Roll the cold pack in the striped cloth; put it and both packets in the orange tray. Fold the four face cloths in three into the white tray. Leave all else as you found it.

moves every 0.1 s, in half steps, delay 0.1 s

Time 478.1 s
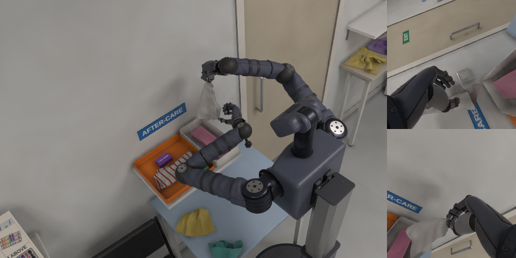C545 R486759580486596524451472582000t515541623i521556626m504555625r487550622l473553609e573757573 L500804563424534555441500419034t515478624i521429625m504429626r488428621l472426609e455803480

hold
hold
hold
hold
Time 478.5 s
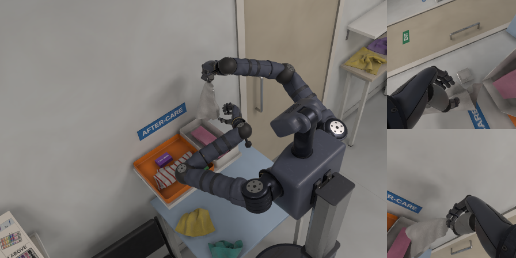C545 R486759580486596524451472582000t515541623i521556626m504555625r487550622l473553609e573757573 L500804563424534555441500419034t515478624i521429625m504429626r488428621l472426609e455803480

hold
hold
hold
hold
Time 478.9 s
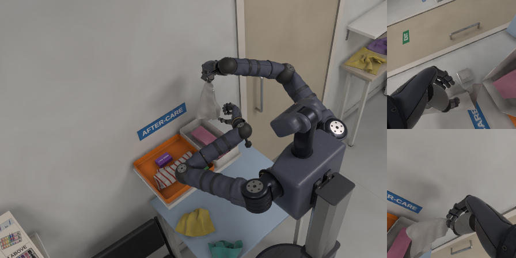C545 R486759580486596524451472582000t515541623i521556626m504555625r487550622l473553609e573757573 L500804563424534555441500419034t515478624i521429625m504429626r488428621l472426609e455803480

hold
hold
hold
hold
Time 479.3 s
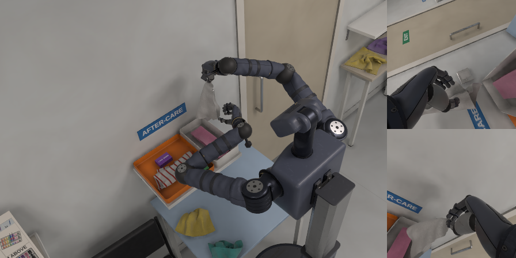C545 R486759580486596524451472582000t515541623i521556626m504555625r487550622l473553609e573757573 L500804563424534555441500419034t515478624i521429625m504429626r488428621l472426609e455803480

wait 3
L494502502500498500500
L488506503502496502500
L482508503502496502500
L478510505502496502500
L476510506502494504500
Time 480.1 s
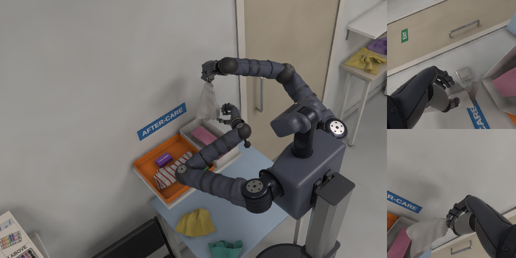C545 R486759580486596524451472582000t515541623i521556626m504555625r487550622l473553609e573757573 L498805564423533554443500418034t515478624i521429625m504429626r488428621l472426609e454804479

L475510508t500499500m500501500r500501500l500501500
L475508508i500501500
L475506508502498500500
L475506510
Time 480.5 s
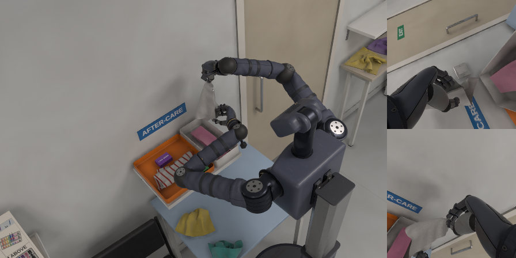C545 R486759580486596524451472582000t515541623i521556626m504555625r487550622l473553609e573757573 L492807566421532552445500416033t515477624i521429625m504429626r488429621l472427609e453806476

L477506511500500500500t500499500m500501500r500503500l500503500
L477504511r500501500l500501500
L479502511
L485502509r500499500l500499500
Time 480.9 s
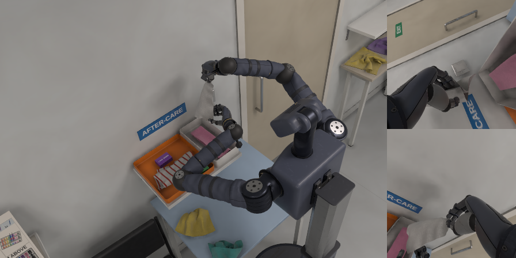C545 R486759580486596524451472582000t515541623i521556626m504555625r487550622l473553609e573757573 L487808568420531552446500416031t515477624i521430625m504430625r488431621l472429609e452806473

L490502505m500499500
L496500504
hold
hold
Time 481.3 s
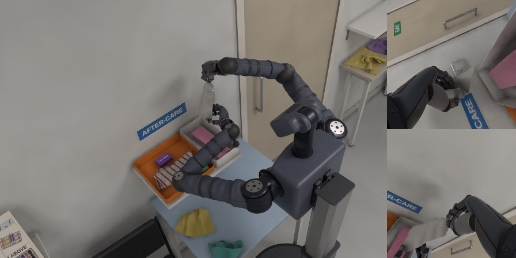C545 R486759580486596524451472582000t515541623i521556626m504555625r487550622l473553609e573757573 L484809569420531552446500416031t515476624i521430625m504430625r488430621l472428609e451807472

Lt500498500i500502500m500503500r500502500l500502500
Lt500495499m500502499r500505500l500505500
Lt500498500i500502500m500502500r500501500l500501500
Lt500496500i500502500m500501500r500505500l500505500
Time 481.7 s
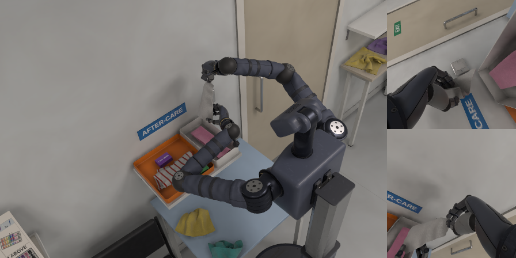C545 R486759580486596524451472582000t515541623i521556626m504555625r487550622l473553609e573757573 L484809569420531552446500416028t515474624i521431625m504432625r488432622l472430609e451807472

Lt500499500i500503500m500503500r500501500l500501500
L502500502t500497500m500501500r500504500l500504500
Lt500493498i500504499m500502499r500504500l500504500
Lt501490498i500505499m500503500
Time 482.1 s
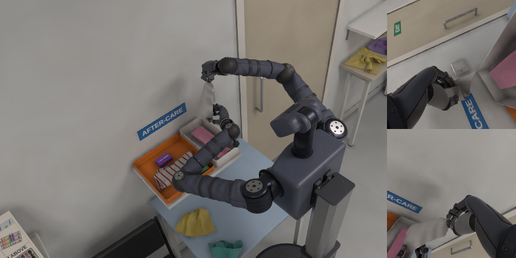C545 R486759580486596524451472582000t515541623i521556626m504555625r487550622l473553609e573757573 L485809570420531552446500416022t515471624i521434625m504434625r488435622l472433609e451807473

Lm500503499
Lt500495499i500503500r500502500l500501500
L502500500t500496499i500503499m500502499r500502500l500502500
L502500502i500503499m500502500r500502500
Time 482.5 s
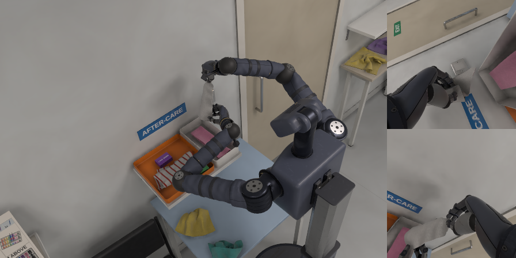C545 R486759580486596524451472582000t515541623i521556626m504555625r487550622l473553609e573757573 L485809570420531552446500416009t516462622i521439624m504437624r488439622l472437609e452807473

L502500502m500502500r500502500l500502500
Lt500498500l500502500
Li500501500m500501500
Li500502500m500501500r500501500
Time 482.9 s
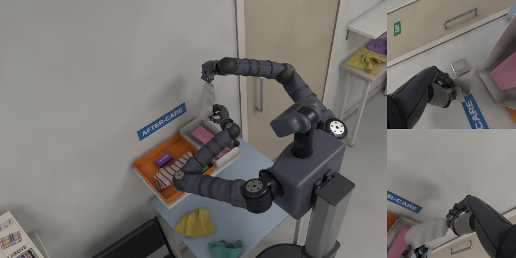C545 R486759580486596524451472582000t515541623i521556626m504555625r487550622l473553609e573757573 L485809570420531552446500416004t516459622i521442624m504439624r488442622l472440609e452807473

L502498502t500498499m500502500r500502500l500501500
Li500503500l500502500
L502500502t500497499
Lm500501500r500501500
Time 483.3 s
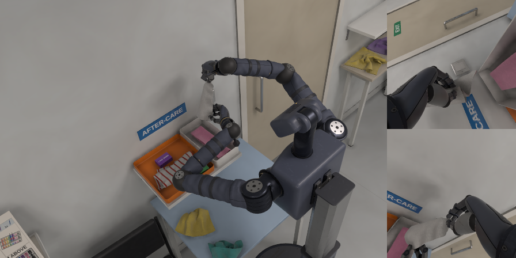C545 R486759580486596524451472582000t515541623i521556626m504555625r487550622l473553609e573757573 L485809570420531552446500416002t516459622i521442624m504441624r488443622l472441609e452806474

Li500503499m500501500l500501500
L502500500t500496499r500501500
Lm500501500
hold
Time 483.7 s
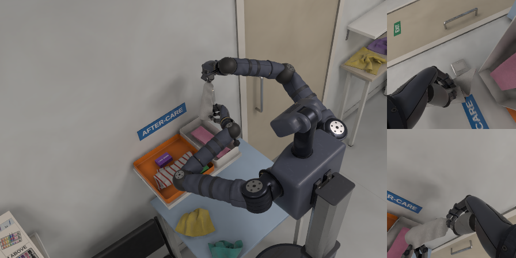C545 R486759580486596524451472582000t515541623i521556626m504555625r487550622l473553609e573757573 L485809571420531552446500416001t516459622i521443624m504442624r488444622l472443609e452807474

Lm500501500r500501500l500501500
Lt500496499m500501500
Li499504499
Lm500501500
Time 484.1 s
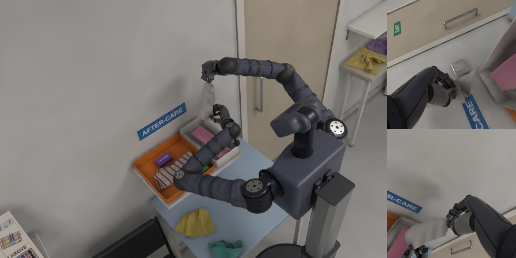C545 R486759580486596524451472582000t515541623i521556626m504555625r487550622l473553609e573757573 L485809571420531552446500416001t516459622i521443624m504442624r488445622l472443609e452807474

Lt500496499r500501500
Lt501495499m500502500l500501500
Li500505499
Lr500501500l500501500
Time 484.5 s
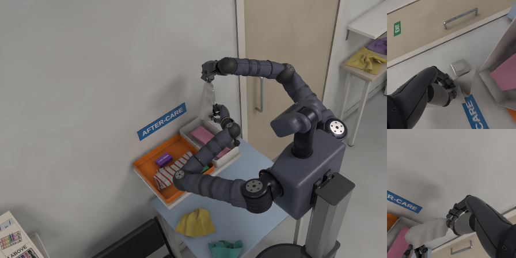C545 R486759580486596524451472582000t515541623i521556626m504555625r487550622l473553609e573757573 L485809571420531552446500416001t515458622i520443625m504443625r488446622l473444609e452807474

Lt501494498i500506498m500502499l500501500
Li500506498r500502500l500502500
hold
hold
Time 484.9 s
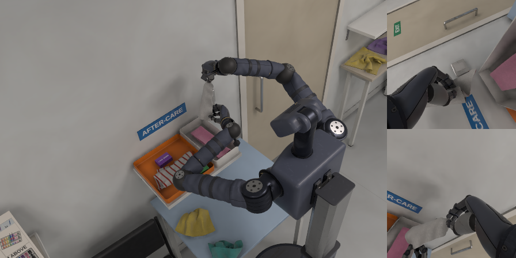C545 R486759580486596524451472582000t515541623i521556626m504555625r487550622l473553609e573757573 L485809571420531552446500416000t516458623i521443625m504444624r488447622l473445609e452807474

hold
hold
hold
hold
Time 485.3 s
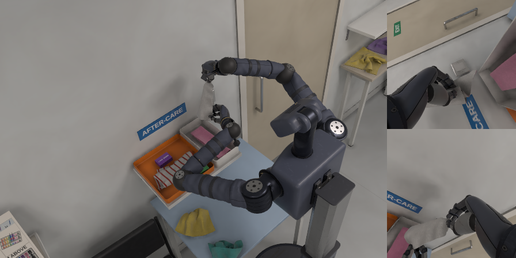C545 R486759580486596524451472582000t515541623i521556626m504555625r487550622l473553609e573757573 L485809571420531552446500416000t516458623i521443625m504444624r488448622l473447609e452807474

hold
hold
hold
hold
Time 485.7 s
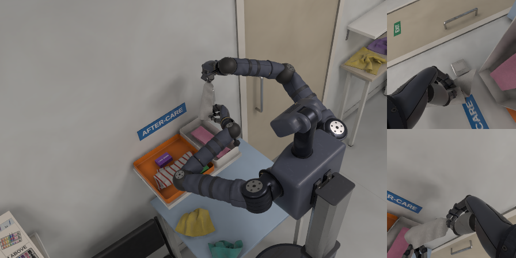C545 R486759580486596524451472582000t515541623i521556626m504555625r487550622l473553609e573757573 L485809571420531552446500416000t516458623i521443625m504444624r488448622l473447609e452807474

hold
hold
R500498500500496498500 L498498500
R500498502500490498500 L498496498
R498496502500480496500 L496494494498500498500
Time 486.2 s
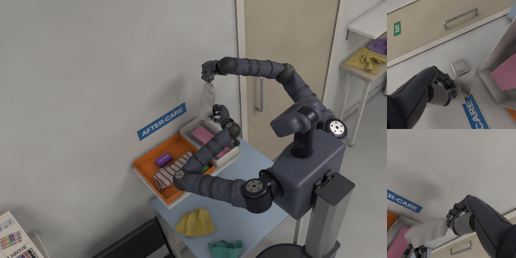C545 R486759580486596524449472581000t515541623i521556626m504555625r487550622l473553609e573757573 L485809571420531552446500416000t516458623i521443625m504444624r488448622l473447609e452807474

R498496504502472494500 L495494492496500496500
R498496506502470494500 L495492492496500496500
R496498506502468494500 L495492490496500496500
R494496506504468494500 L495490488496502494500e491482487
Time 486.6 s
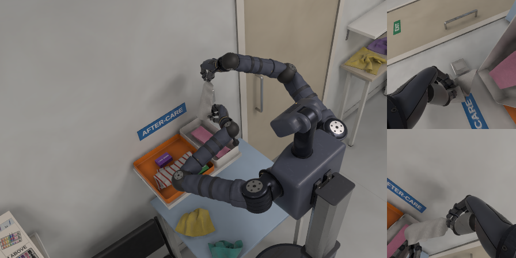C545 R485758580486596522432474569000t515541623i521556626m504554625r487550622l473553609e576758575 L484807569421535551446500416000t516458623i521443625m504444624r488448622l473447609e451805473

R494498506504468494500 L495490486496502494500e493486488
R494498504504468492500 L495490486496500494500e493488490
R494498504504468492500 L495490486495500492500e495490490
R494500506504468492500 L497488486495502492500
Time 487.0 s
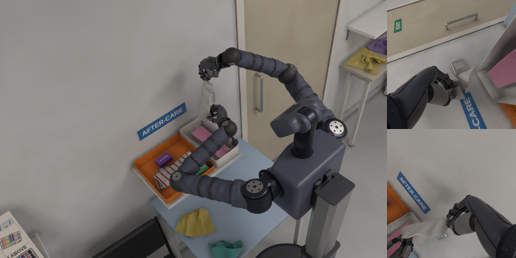C545 R484758582486596522416476549000t516541623i521556626m504554624r487550622l473553609e577760577 L483806566423540551445500417000t516458623i521443625m504444624r488448622l473447609e449802470

R494500506504468494500 L497488486495502492500
R492502505506468494500 L495490484493500492500
R492500507506470492500 L493486484493500492500
R490500505508470493500 L495486482493502490500
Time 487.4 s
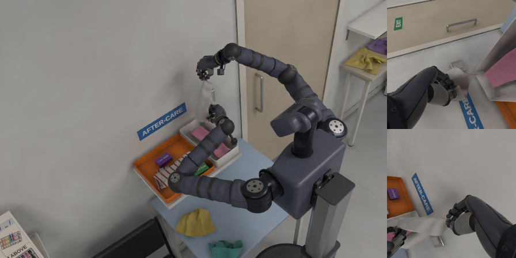C545 R482758583485596523406479526000t516541623i521556626m504554624r487550622l473553609e577762578 L482803563427547549444500417000t516458623i521443625m504444624r488448622l473447609e448800467

R488502503508468493500 L495486480493502490500
R486504501508468493500 L496486476493500490500
R484506503510468495500 L498486476493502488500
R484508503510468495500 L498486474491502485500
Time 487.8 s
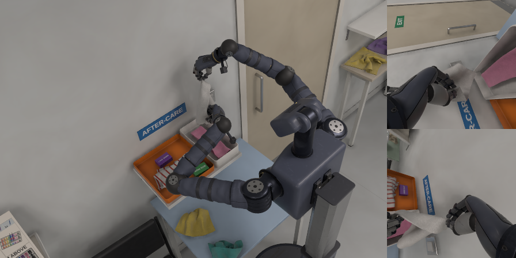C545 R479759584485596526401484502000t516541623i521556626m504554624r487550622l473553609e575763577 L482801558432556547443500418000t516458623i521443625m504444624r488448622l473447609e447798464

R482510503510468493500 L498484474489502485500
R480512503512470495500 L500484476489502485500
R480512501512470495500 L501484478489502485500
R482512501510470495500 L503482480489504485500
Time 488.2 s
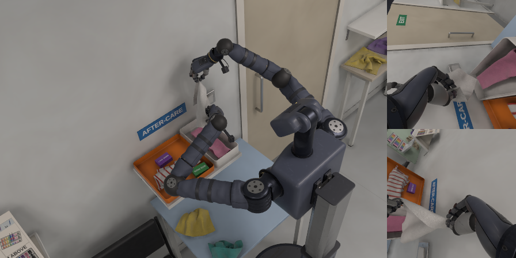C545 R475761585482594530403489477000t517541623i521556626m504553624r487550622l473553609e570764575 L482798552439566544442500419000t516458623i521443625m504444624r488448622l473447609e445795460

R480514501510470497500 L505480482487504483500
R478520503510472499500 L507480484485504481500
R476528500508474499500 L509478489483504481500
R476536498508474499500 L509478491481506479500
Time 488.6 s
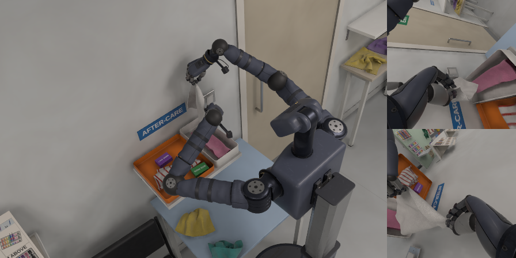C545 R470765585478592533410494456000t517541623i521556626m504553624r487550622l473553609e565765572 L483794548450578538439500421000t516458623i521443625m504444624r488448622l473447609e445792459

R474544496508474499500 L509478491481506477500
R470552496508474499500 L510476493480506475500
R468558494508476501500 L510474493478506475500
R470556494506478500500 L510476495479508477500
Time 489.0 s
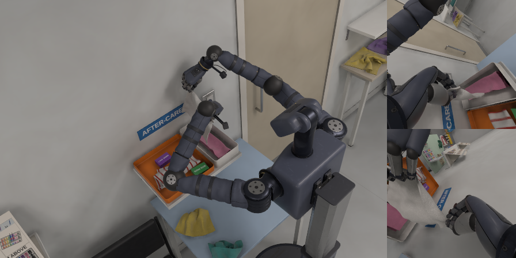C545 R464775584472590533421498439000t517541623i521556626m504553624r487550622l473553609e561769569 L486789546467590528435500424000t516458623i521443625m504444624r488448622l473446609e446789462

R474550494504482500500 L510478497481506479500
R482536495502488500500 L508486499485504485500
R490522497502492500500 L506490498491502491500
R496508498 L504494498496502496500
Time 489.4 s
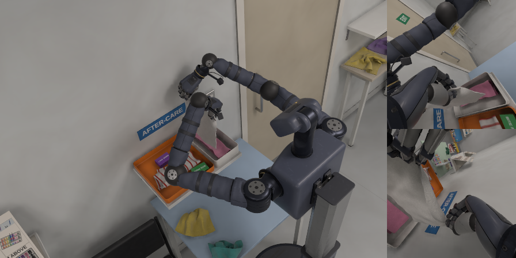C545 R458785583468589532429500430000t517541623i521556626m504553624r487550622l473553609e557775568 L488786545481597517432500426000t516458623i521443625m504444624r488448622l473446609e447786467

hold
hold
R500500500
hold
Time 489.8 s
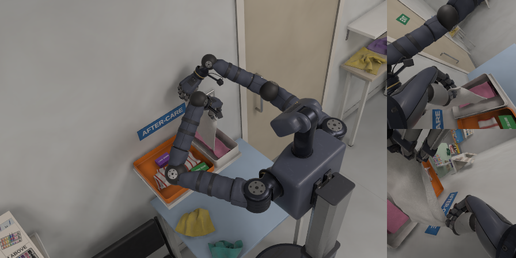C545 R458785583468589532429500429000t517541623i521556626m504553624r487550622l473553609e556775567 L489785545482597516432500427000t516458623i521443625m504444624r488448622l473446609e448786467

hold
hold
hold
hold
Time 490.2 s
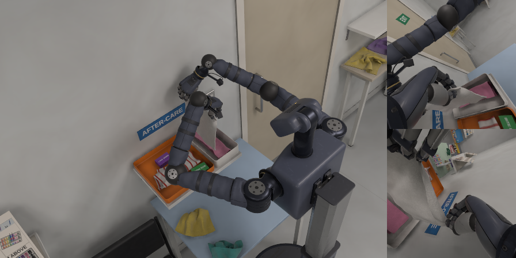C545 R458786583468589532429500429000t517541623i521556626m504553624r487550622l473553609e556775567 L489785545482597516432500427000t516458623i521443625m504444624r488448622l473446609e448786467

hold
hold
hold
hold
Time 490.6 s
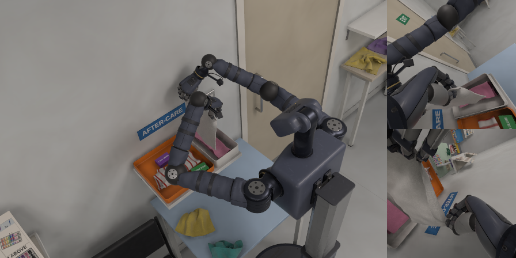C545 R458786583468589532429500429000t517541623i521556626m504553624r487550622l473553609e556775567 L489785545482597516432500427000t516458623i521443625m504444624r488448622l473446609e448786467

hold
hold
hold
hold
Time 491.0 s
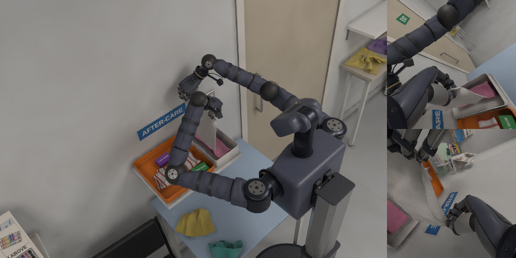C545 R458786583468589532429500429000t517541623i521556626m504553624r487550622l473553609e556775567 L489785545482597516432500427000t516458623i521443625m504444624r488448622l473446609e448786467

hold
hold
hold
hold
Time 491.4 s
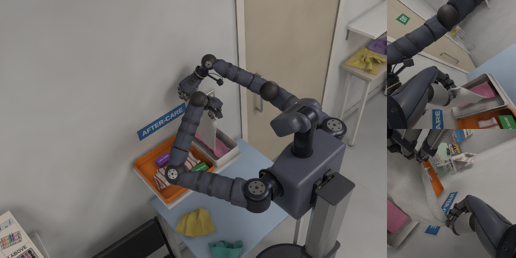C545 R458786583468589532429500429000t517541623i521556626m504553624r487550622l473553609e556775567 L489785545482597516432500427000t516458623i521443625m504444624r488448622l473446609e448786467

hold
hold
hold
hold
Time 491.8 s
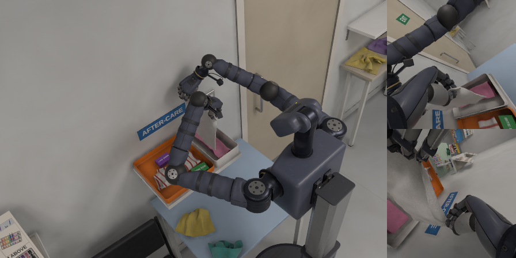C545 R458786583468589532429500429000t517541623i521556626m504553624r487550622l473553609e556775567 L489785545482597516432500427000t516458623i521443625m504444624r488448622l473446609e448786467

hold
hold
hold
hold
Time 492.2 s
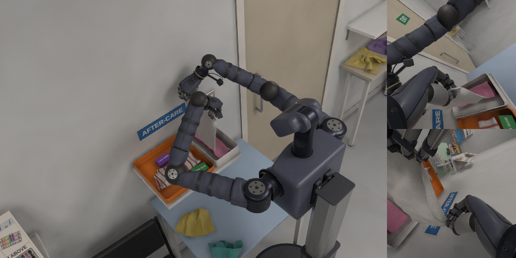C545 R458786583468589532429500429000t517541623i521556626m504553624r487550622l473553609e556775567 L489785545482597516432500427000t516458623i521443625m504444624r488448622l473446609e448786467

hold
hold
hold
hold
hold
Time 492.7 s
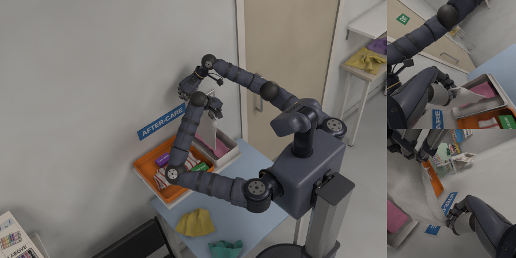C545 R458786583468589532429500429000t517541623i521556626m504553624r487550622l473553609e556775567 L489785545482597516432500427000t516458623i521443625m504444624r488448622l473446609e448786467

hold
hold
hold
R500504500e504494502 L500502498
R500510500e502502502 L498504498e494498494
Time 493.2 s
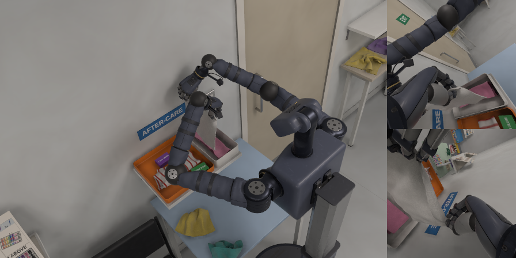C545 R458786583468589532429500429000t517541623i521556626m504553624r487550622l473553609e556775567 L489785545482597516432500427000t516458623i521443625m504444624r488448622l473446609e448786467

R498520498e504512506 L498508498
R496528496 L496510498
R496528498 L496514496
R496526498 L496512496
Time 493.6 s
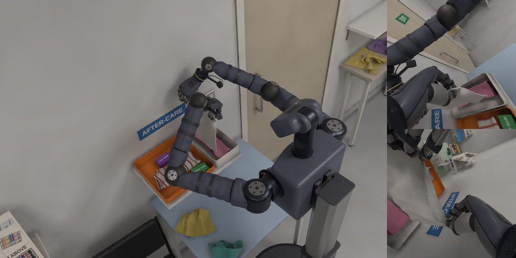C545 R457790582468589532429500429000t517541623i521556626m504553624r487550622l473553609e557777568 L488787544482597516432500427000t516458623i521443625m504444624r488448622l473446609e447786466

R498520498 L498506498
R500510498 L500504498
R500504498
hold
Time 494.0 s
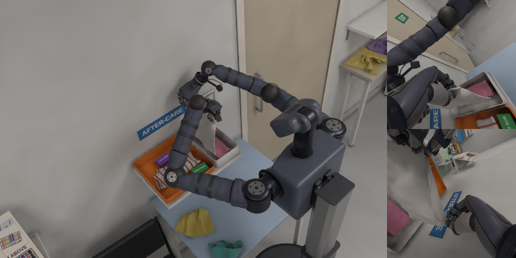C545 R457794582468589532429500429000t517541623i521556626m504553624r487550622l473553609e557780569 L488789544482597516432500427000t516458623i521443625m504444624r488448622l473446609e447788465

hold
hold
hold
hold
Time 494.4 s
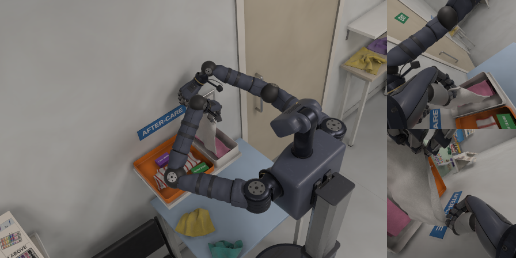C545 R457794582468589532429500429000t517541623i521556626m504553624r487550622l473553609e557780569 L488789544482597516432500427000t516458623i521443625m504444624r488448622l473446609e447788465

hold
hold
hold
hold
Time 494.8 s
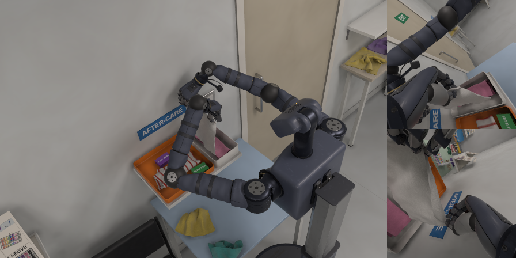C545 R457794582468589532429500429000t517541623i521556626m504553624r487550622l473553609e557780569 L488789544482597516432500427000t516458623i521443625m504444624r488448622l473446609e447788465

R506502500 L504502500
R510504501 L508504499
R516512505 L512510499
R518518505 L514518503
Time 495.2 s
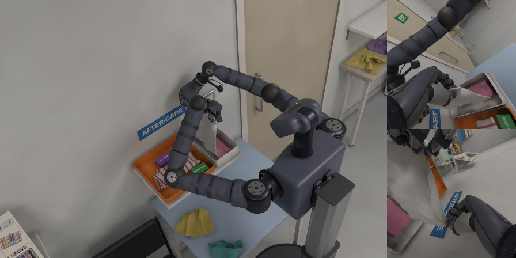C545 R458795582468589532429500429000t517541623i521556626m504553624r487550622l473553609e559781571 L488790544482597516432500427000t516458623i521443625m504444624r488448622l473446609e447788465

R518522507 L516522507
R515524511 L515524509
R517522515 L517520513
R523518517 L521516517
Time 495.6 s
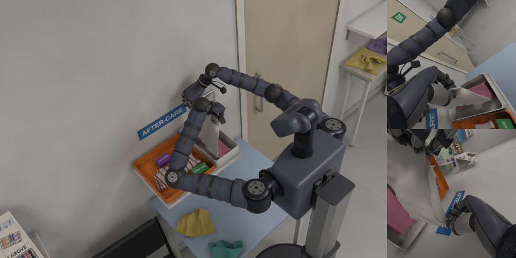C545 R461799584468589532429500429000t517541623i521556626m504553624r487550622l473553609e563786574 L492794545482597516432500427000t516458623i521443625m504444624r488448622l473446609e447790466

R527514520 L525514520
R527512520 L527514520
R523514517 L523514515
R517516511 L519516511
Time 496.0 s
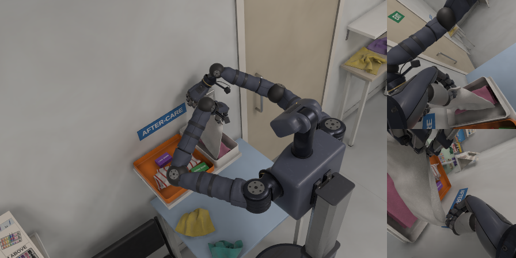C545 R466803588468589532429500430000t517541623i521556626m504553624r487550622l473553609e568789578 L496798549482597516432500427000t516458623i521443625m504444624r488448622l473446609e449792470

R511522509 L511522509
R508526506 L510526507
R508526506 L508526504
R506524504 L506524504
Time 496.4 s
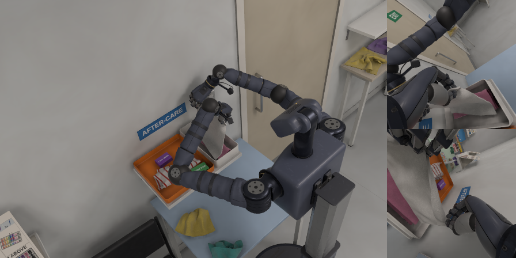C545 R469807590468589532429500429000t517541623i521556626m504553624r487550622l473553609e571793580 L499802552482597516432500427000t516458623i521443625m504444624r488448622l473446609e450794472

R504518502 L504518502
R502510500 L502512500
R500506498
hold
